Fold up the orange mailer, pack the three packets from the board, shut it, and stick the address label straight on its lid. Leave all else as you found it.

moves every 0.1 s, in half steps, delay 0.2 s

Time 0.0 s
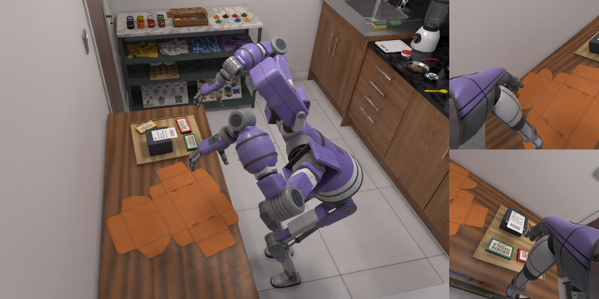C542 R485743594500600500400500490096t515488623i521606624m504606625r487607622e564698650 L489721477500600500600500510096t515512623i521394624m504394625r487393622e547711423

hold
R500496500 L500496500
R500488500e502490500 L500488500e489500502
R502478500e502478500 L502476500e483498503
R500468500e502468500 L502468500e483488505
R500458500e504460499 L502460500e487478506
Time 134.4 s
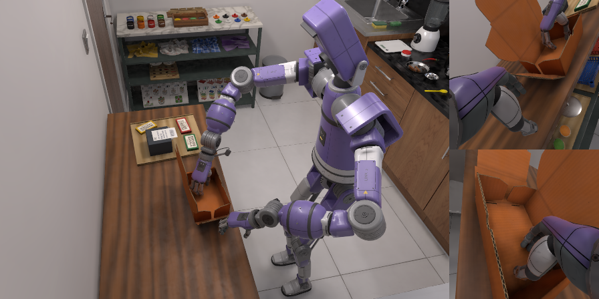C542 R481793510503600505454506411040t515520624i521575625m504575625r487575621e521699580 L514778446491600503593509466058t515487625i521415626m504412625r488408621e602706404

L485470572502472511500i500493499
Ri500513500 L480482574501470514500
Rm500502500 L477492571503470519500t500500499i500498500e466562541
L478504563502474523500i501500500e474562542
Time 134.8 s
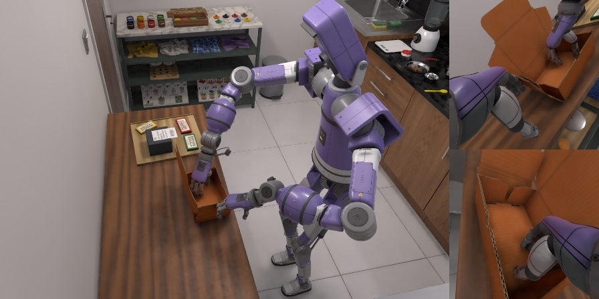C542 R481793510503600505454506411040t515520624i521574626m504575626r487575621e521699580 L511770460487599502597513482076t515498625i521406625m504408625r488408621e598712407

L480514555502480523500i500501500
L484518544501486518500i500501500
L485520538500488512500i501501500
Rm500501500 L486522534499490506500
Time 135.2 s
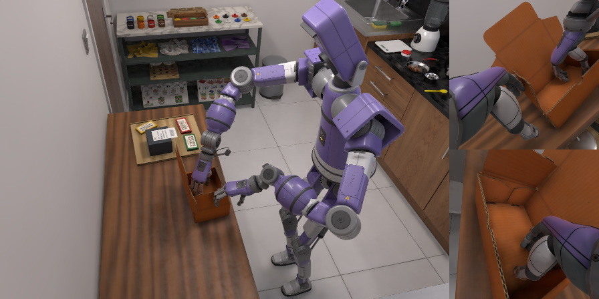C542 R481793510503600505454506411040t515520624i521574626m504575625r487575621e521699580 L506769474472596500596528501076t515498624i521406625m504408625r488408621e592725416

L487524528498492502500
Ri500512500 L490526521498492502500
L494526511500494500500i502500500
Rm500500501 L498526502500496498500
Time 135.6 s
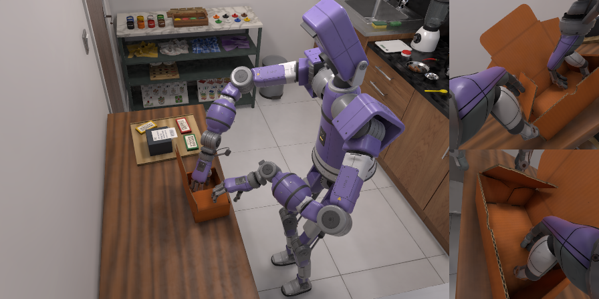C542 R481793510503600505454506411040t515520624i521574626m504576625r487575621e521699580 L504773481466594497593534510075t515498624i520408625m504408625r488408621e590733424

L499526496
Rm500499501 L500526490
Ri500511501 L502524488i500502501
L499524492i500503501
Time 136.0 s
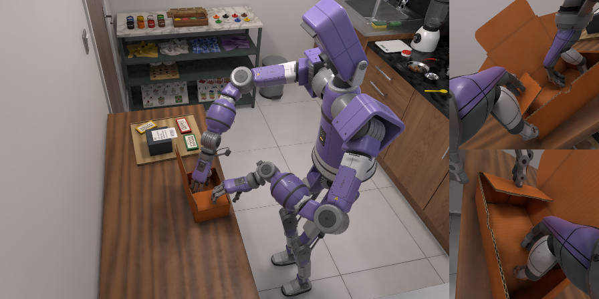C542 R481793510503600505454506411041t515520624i521575625m504575625r487575621e521700580 L503777482465594496593535513076t515498624i522406625m504408625r488408621e590736427

L498526498i499502500
Ri500509501 L495526503
Ri500508501 L495526505m500502501e493502507
Rm500499501
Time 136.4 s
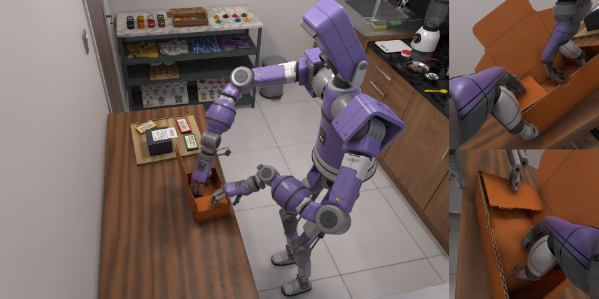C542 R481793510503600505454506411041t515520624i521577625m504575625r487575621e521700580 L504781481465594495593535513075t515498624i522409626m504407625r488408621e591737428

Ri500507502 Li500499500m500504501
Ri500506502 Lm500505501
Lr500503501
L498514498502504488500t500504500i500496500m500502501r500500501
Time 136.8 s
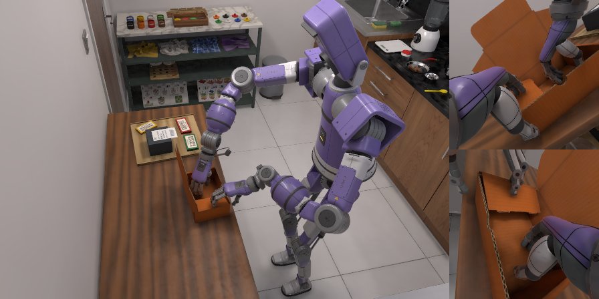C542 R481793510503600505454506411041t515520624i521576626m504575626r487575621e521700580 L503782482463593495592537513076t515498624i521409625m504405625r487405621e590738428

Ri501506500 L500508502502514478500t500505500i500495500m500500501r500498501
Rm501500499 L499502504503524470500r500498501
L500498502501530470500r501499501
Ri500505500 L498498498501532474500
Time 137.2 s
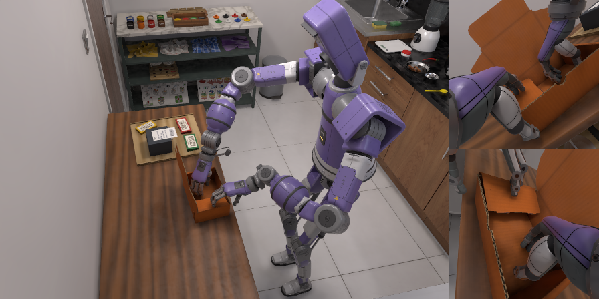C542 R481792510503600505454506411040t515520624i521576626m504574626r487575621e521700580 L503781482465594495593535511080t515500624i521406625m504404625r487404621e589736427

L495498493500534478500
Rm499500500 L494498491500536480500r500501500
L492500486497536481500m501502501
Ri500504501 L492502486497536483500
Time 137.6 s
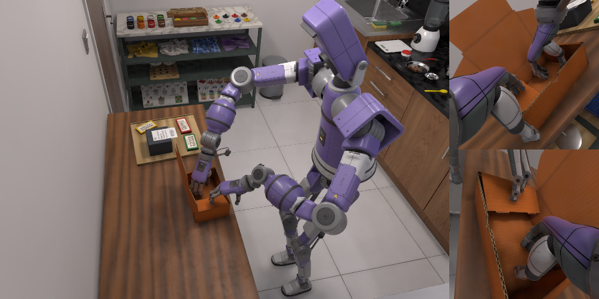C542 R481793509503600505454506411040t515520624i521576625m505574625r487575621e521700580 L504780483483599501598517488085t515503624i521403625m504403625r488402622e585728422

L491502482498538487500
L489502482498538491500
Ri500503501m500501500 L489504480497536493500
L488506477497536493500m499499499e477460494
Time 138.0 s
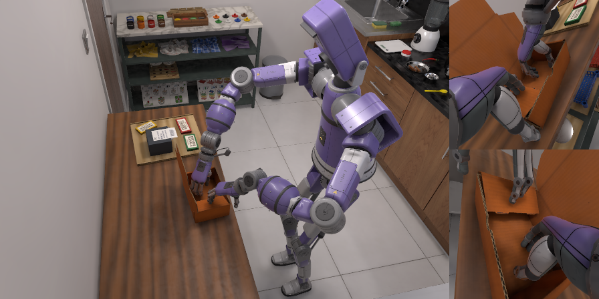C542 R481793509503600505454506411040t515520624i521576625m504574625r487575621e521700580 L503780480494600502592506462084t515503624i521403625m505404626r488403622e581719418

L486506477497536493500e474464497
Ri500502501 L486504479497532493500
L492504488
hold
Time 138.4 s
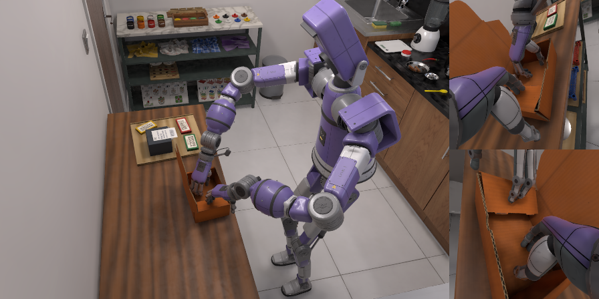C542 R481793509503600505454506411041t515520624i521576625m504575625r487575621e521700580 L501780476498600501579502439085t515503624i521403625m505403625r488403622e577712417

Ri500502501 L498504498m498501501
hold
L496506497498506498500t500494500i500505500m499506500r500503499
L489510492498520498500t500488500i500511500m500511500r500509499
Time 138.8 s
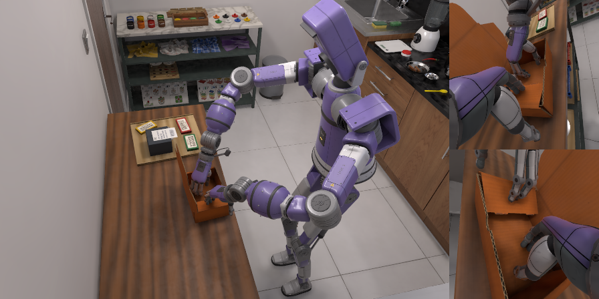C542 R481793509503600505454506411040t515520624i521575626m504575625r487575621e521700580 L500780475500600500574501433085t515503624i521403625m504402625r488403622e575710417

L484512487498530498500t500487500i500513500m500512500r500511500
Ri500501501 L480512486498536500500t500487500i500512500m500513500r500513500
R505520507507500497500 L480512486498536500500t500488500i500512500m500512500r499513500
L482514489500534498500t500497500i500504500m499500500r499500500
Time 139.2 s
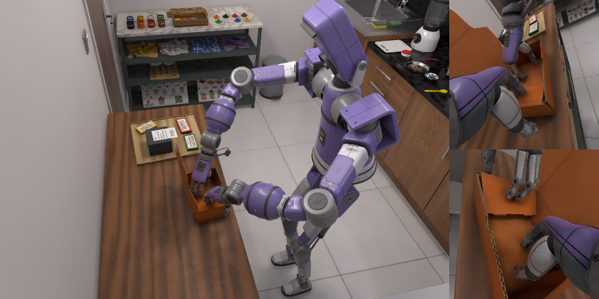C542 R481793509503600505454506411040t515520624i521575626m504575625r487575621e521700580 L498780474500600500563500422064t515491624i521415625m504409625r488411621e573710418

L484518489500530498500t500497500m500499500r499501500
L487520492498524498500r500501500
L491520494498518500500i499501500r500501500
Ri500501500 L492518497498514500500r500501500
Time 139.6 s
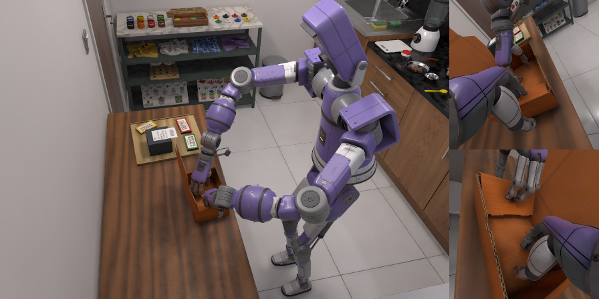C542 R481793509503600505454506411040t515520624i521575626m504575625r487575621e521700579 L495782472500600501543501410053t515484624i522419625m504413625r487416621e568713423

L492518497498512500500r500501500
L494518499498508500500
L498518498
L500516500498502498500t500496500i500506500m500504500r500501500
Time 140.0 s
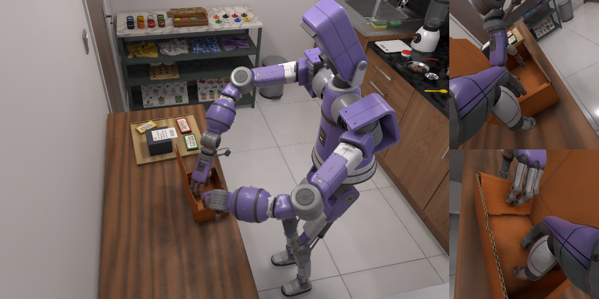C542 R481793509503600505454506411040t515520624i521575625m504575625r487575621e521700579 L493785472499600501534501406052t515483624i521419625m504413625r487418621e565715427

L500514500
L498514500t500496500i500506500r500501500
L500514498t500496500i500506500m500503500r500501500
L500512500498500500500i500506500m500503500
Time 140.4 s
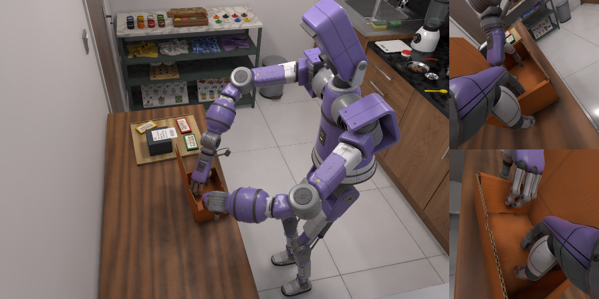C542 R481793509503600505454506411040t515520624i521575625m504575625r487575621e521700579 L493787472500600501532501405046t515480624i521422625m505416625r487419621e564716429

L500510500t500496499i500506499m500504499r500501500
L500510500t500496499i500506499m500504499
L500510498t500496499i500506499r500501500
L501508496t500496499i500506499m500502500r500501500
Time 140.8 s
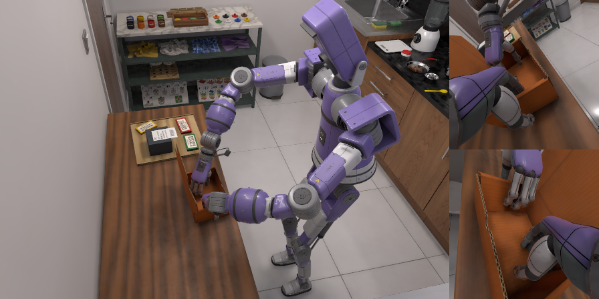C542 R481793509503600505454506411040t515520624i521575625m504575625r487575621e521700579 L493788472500600501532501405038t515475624i521426625m505420625r488420622e564717430

L499506494t500496499i500506499m500502500r500501500
Ri499500500 Lt500495499i500507499m500502500r500502500
Lt500495499i500508499m500502500
Rm500499500 Lt500495499i500509499m500503500r500502500
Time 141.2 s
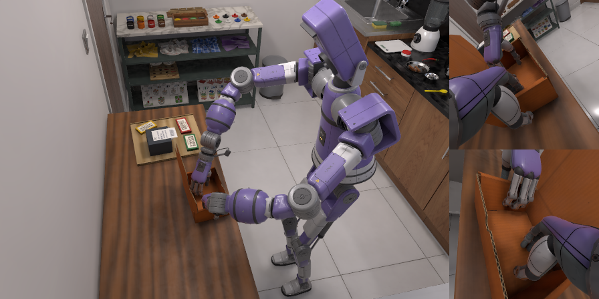C542 R481793509503600505454506411040t515520624i521575625m504575625r487575621e521700579 L493789472500600501532501405031t516471623i521426625m505423624r488421622e564717430

Ri500499501 Lt500495499i499510499r500502500
R504518509 Lt501495499i499511499m500503500r500502500
L499506496t501495499i499512498m500504500r500502500
L497504495t501494499i500513498r500503500
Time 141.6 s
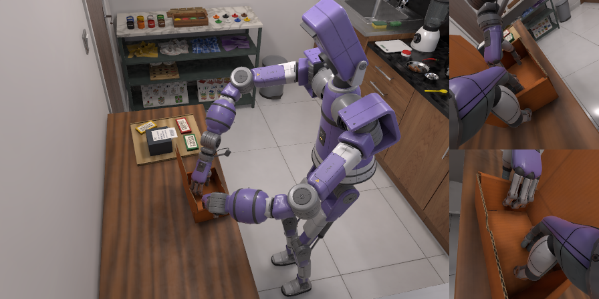C542 R481793509503600505454506411040t515520624i521575625m504574625r487575621e521700579 L493789473500600501532501405024t516465621i521427625m505425625r488423622e564717430

L495504495t500493498i500514497m500504499
L495504495t500491497i500514497m500504499r500503500
L492504497t500490497i499515497m500505499r500503499
Lt501488496i499516497r500503499
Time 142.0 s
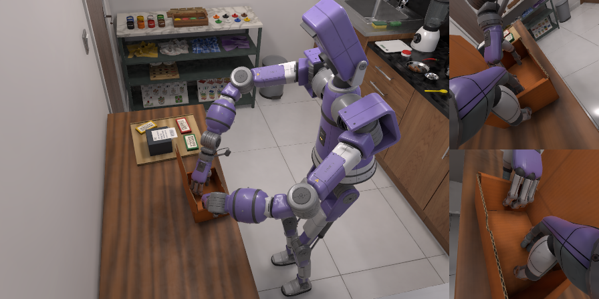C542 R481793509503600505454506411040t515520624i521575626m504574625r487575621e521700579 L493789473500600501532501405020t516463622i521429625m505428625r488426622e564717431

Ri500498500 Lt501487495i499516496r500503500
L495504495t500484494i499516496m500505499r500502500
Li499517496r500502500
L495504495t501482493i499517495r500503500
Lt501481492i499518495m500505499
Lt501479491i498519494
Ri500497500
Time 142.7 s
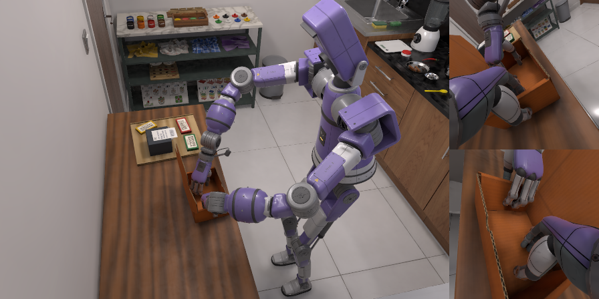C542 R481793509503600505454506411040t515520624i521575625m504574625r487575621e521700579 L492788473500600501532501405018t517464622i522431626m505430625r488431621e563717431

Lt501477490i499520494m500506498r500504499
R506506511505500497500t500495500i500502500m500505500r500505500 Lt501476489i499521494m500507498
R511470520504504499500t500490500i500509500m500510500r500510500e499474530 Lt501475488i499522493
R512434525500508500500i501510500e501450551 Lt502473487m500507498
R515408517495512503500i500507500e504438558
R530422512495516503500i500502500e508454556
